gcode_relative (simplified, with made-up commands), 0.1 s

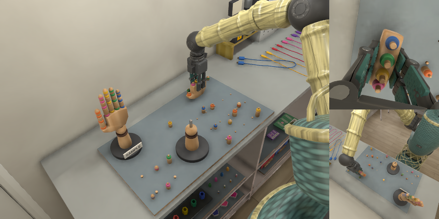R 830 -306 80, -1 0 -100, -99 -12 1, 28. Camera 26 308 892, 64 -33 -69, -54 -83 -11

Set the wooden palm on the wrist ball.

G91 G1 X-0.1 Y0.4 Z13.0 A0.0 B0.0 C0.0 S0.4
